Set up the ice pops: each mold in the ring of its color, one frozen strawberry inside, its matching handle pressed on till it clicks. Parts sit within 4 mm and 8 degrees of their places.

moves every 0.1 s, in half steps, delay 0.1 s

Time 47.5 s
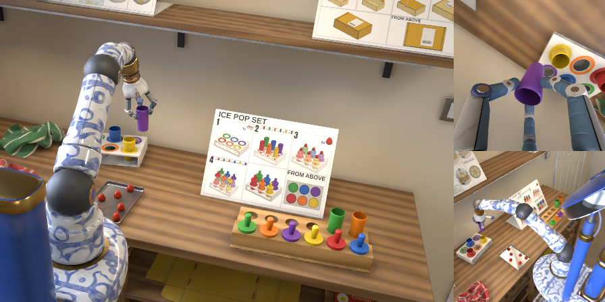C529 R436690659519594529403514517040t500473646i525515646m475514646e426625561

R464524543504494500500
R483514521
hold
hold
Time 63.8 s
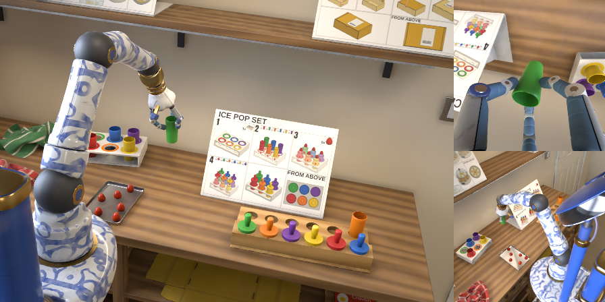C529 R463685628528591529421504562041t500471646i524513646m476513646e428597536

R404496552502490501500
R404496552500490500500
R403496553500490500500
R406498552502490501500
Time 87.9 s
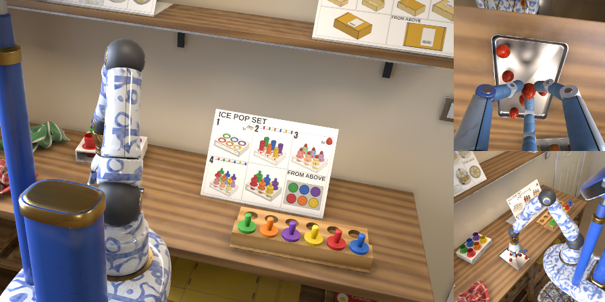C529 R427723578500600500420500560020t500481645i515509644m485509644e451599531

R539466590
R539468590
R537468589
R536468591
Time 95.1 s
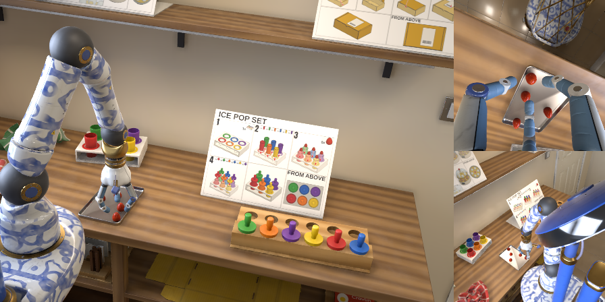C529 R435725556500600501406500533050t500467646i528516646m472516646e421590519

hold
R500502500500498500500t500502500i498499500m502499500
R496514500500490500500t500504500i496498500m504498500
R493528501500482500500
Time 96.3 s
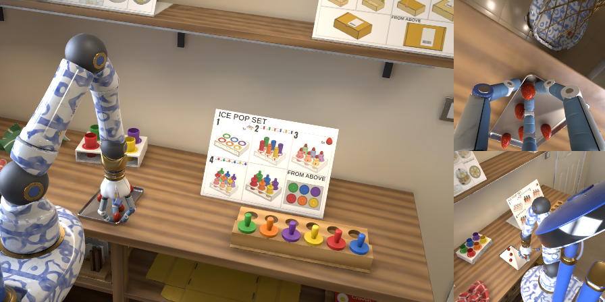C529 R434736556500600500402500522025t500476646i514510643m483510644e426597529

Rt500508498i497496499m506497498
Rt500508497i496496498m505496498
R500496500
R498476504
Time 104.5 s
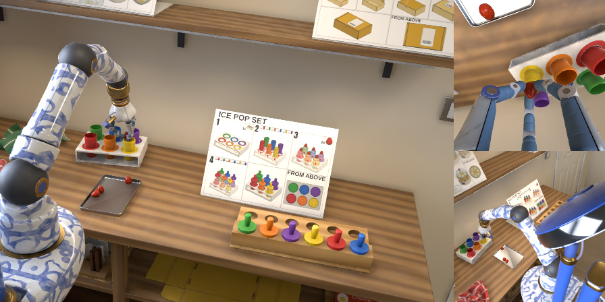C529 R428706646507597524442485580018t500484646i515509646m484509646e413615559

R505476591
R506496571
R503514548
R503512526
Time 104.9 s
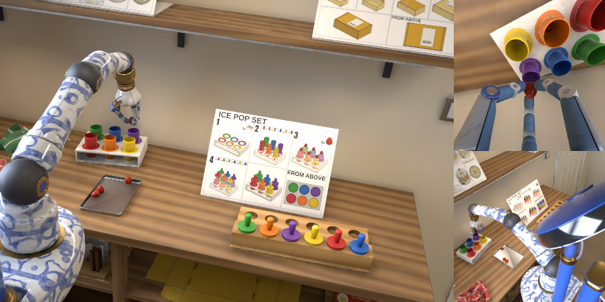C529 R429704665507597524442485580018t500484646i515509646m484509646e412633570

hold
Rt500506497i492494496m508497497
Rt500505498i494495497m506498498
R500504500t500504498i495497497m504498498
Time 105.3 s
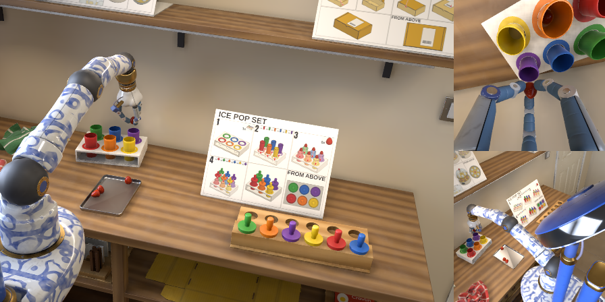C529 R429704666507597525442484580019t500484646i516508647m484509646e412634570

R500520500t500501499i498499499m502499499
R503534499t500499500i500501500m500499500
R503532499t500499500i501500500m499500500
R500522500t500498500i501501500m498501500
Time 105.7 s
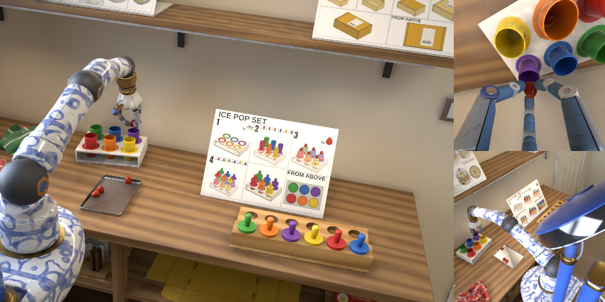C529 R429710666507597525442484580021t500483646i517509647m483509646e413635571

Rt500498500i502501500
Rt500495500i504502500m496503500
Rt500495500i503502500m497502500
R499498497t500496500
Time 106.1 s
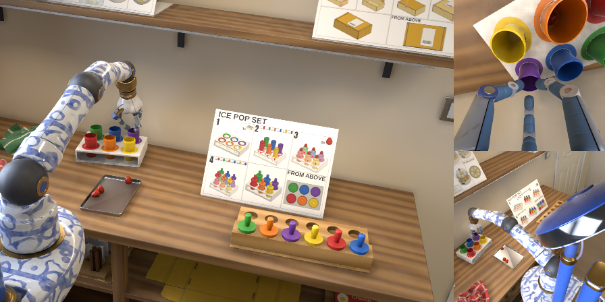C529 R429712666507597525442484580028t500479646i520511647m480511646e413636571

R496488485
R494480466499498502500t500499500
R489484439495496502500
R485494415493494501500
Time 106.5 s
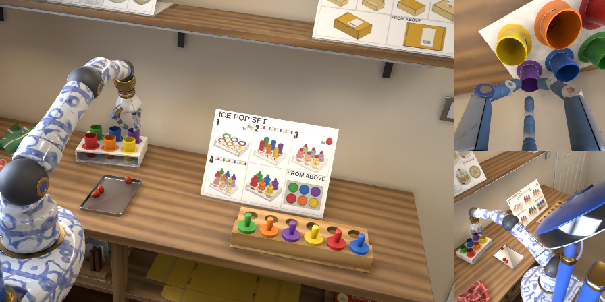C529 R428709660507597525441484579032t500476646i521512647m479512646e413625565

R482502403491492500500
R481508397488490501500
R481512400486488502500
R481514400486488502500
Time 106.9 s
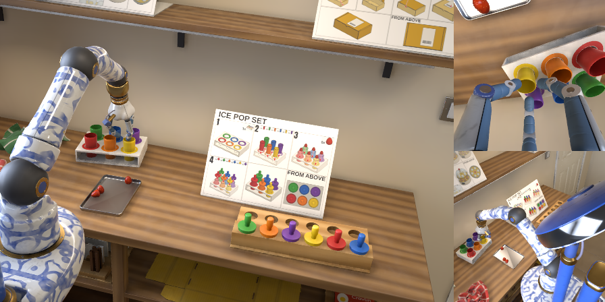C529 R424710639505598519436488576032t500476646i521512647m479512646e413610554

R482516398485488504500
R480516399485488504500
R481518400486488502500
R481522400486488502500
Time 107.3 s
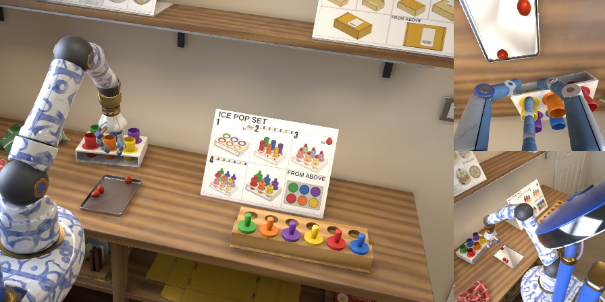C529 R419713617502599510430494571032t500476646i521512647m479512646e413601544

R482528403486490502500
R483534410488490501500
R486538431491492500500
R493538454493496501500
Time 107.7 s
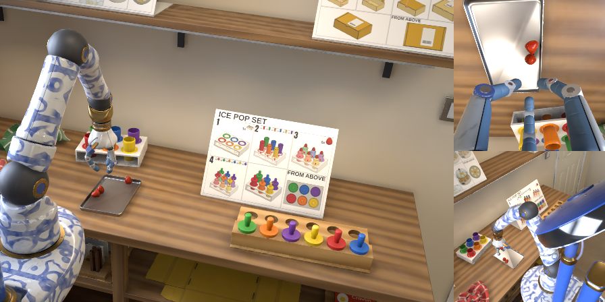C529 R415720596501600503424499565032t500476646i521512647m479512646e412597539

R497526479
hold
hold
hold
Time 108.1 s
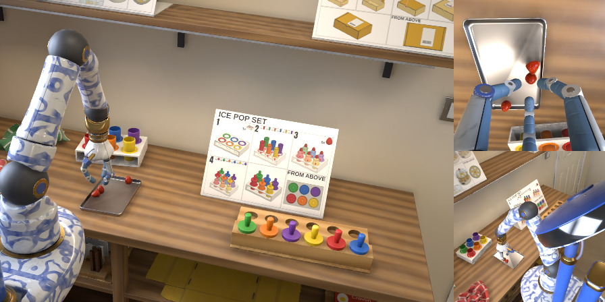C529 R414724592500600501424500564032t500476646i521512647m479512646e412598541

R499508502500484500500
R498518504500470500500
R499528506500466500500
R497532507500468500500
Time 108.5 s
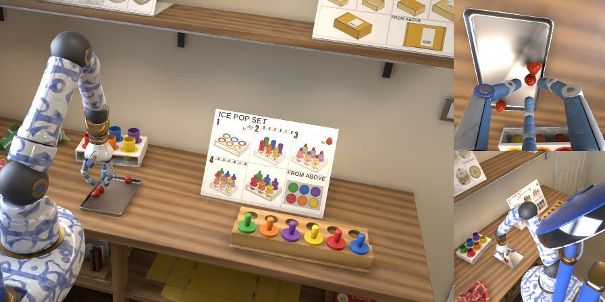C529 R414728593500600500413500550032t500476646i521512647m479512646e414601543

R496528505500480500500
R498524499
R501518498
R503512499
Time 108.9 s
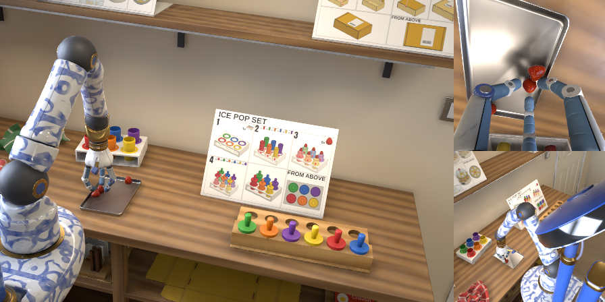C529 R414734593500600500409500542032t500476646i521511647m479512646e416604547

R503510499
hold
R500502500i501501500
R500502500i501502500
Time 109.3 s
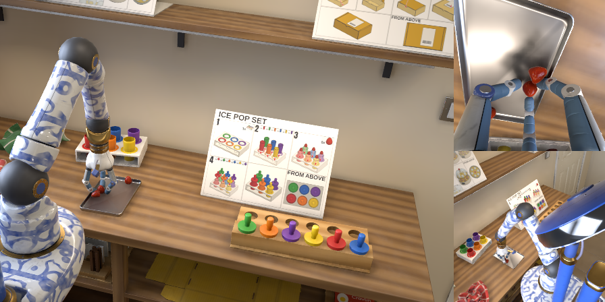C529 R414735593500600500409500542031t500476646i520511646m479512646e416605547

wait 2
Rt500502500i499501501m502499500
Rt500504500i497499501m504498500
hold
Rt500504500i496498500m504498500
Rt500499500i499500500m504498500
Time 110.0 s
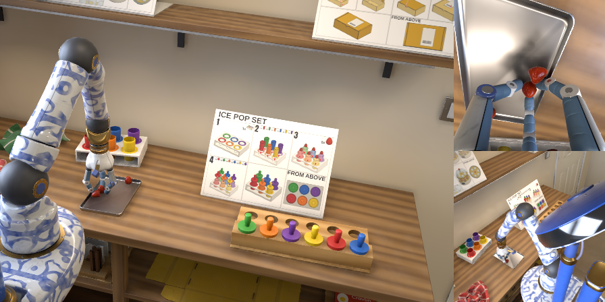C529 R414735593500600500409500542025t500480646i518510647m483510646e416605548

Rm504498500
Rm502499500
Rt500504499i495497498m503498498
Rt500508498i491495496m507496496
Rt500505499i494497498m504498498
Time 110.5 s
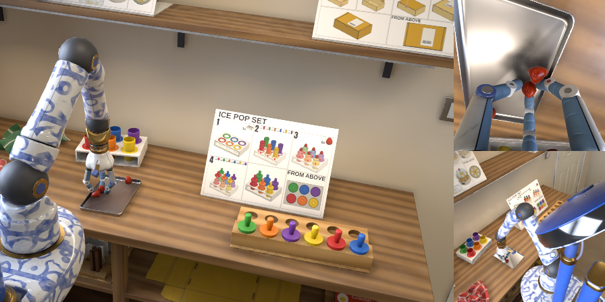C529 R414735593500600500409500542023t500479646i517509647m485508646e416605548

R502498501t500505498i493497497m505498497
R504494506t500505498i493496497m506497497
R505488513i492495496m507496497
R505476518
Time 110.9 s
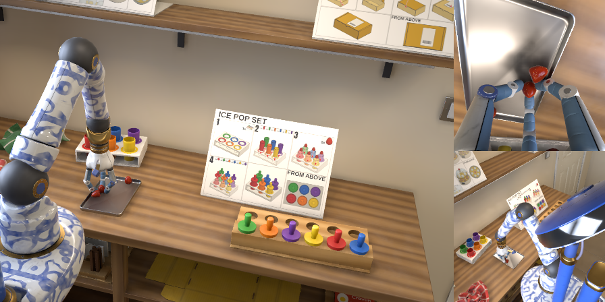C529 R415734595500600500409500542021t500481646i516509646m485508646e416605547

R506464525t500505498
R507452537
R510446549
R512448559
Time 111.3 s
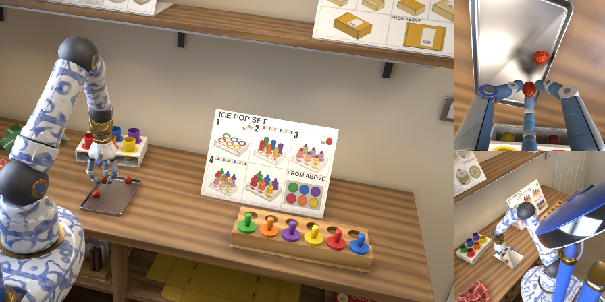C529 R416724602500600500409500542021t500481646i516509646m485508646e417603545

R516452568t500506497i491495496m508496496
R522456579t500507497m509496496
R521458590m508497496
R523460595i490494495m509496495
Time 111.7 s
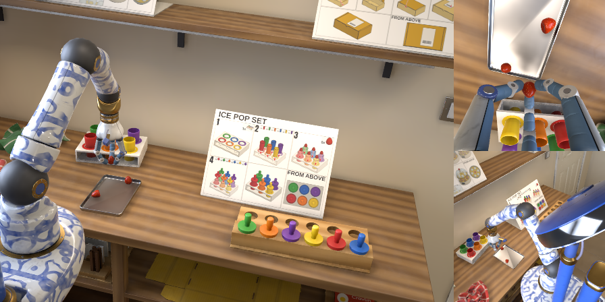C529 R420715617500600500409500542020t500481646i516509646m486508646e418608551

R523462595t500508497i489494495m510495495
R523466595
R522470593m509495496
R516484577
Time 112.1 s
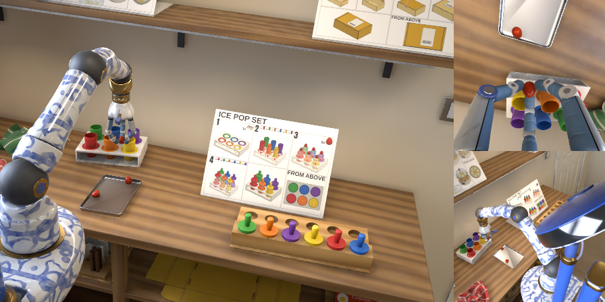C529 R425707638499600499409500542020t500481646i516509646m486508646e418623563

R513498555
R508504528
hold
Rt500506497i491494495m508496496
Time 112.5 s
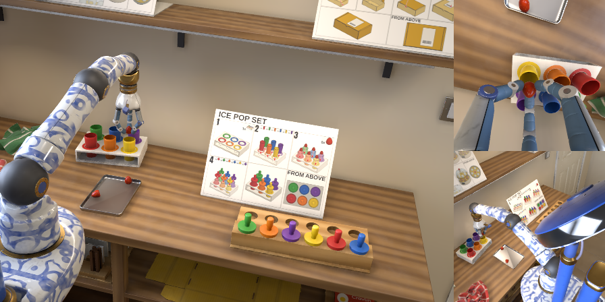C529 R428706648500600499409500542020t500481646i516510646m486508646e417633568

Rt500505498i493495497m506497497
R501502503t500504499i495496498m505498498
R501518503t500501499i498499499m502499499
R500534504t500500499i500501500m499500500
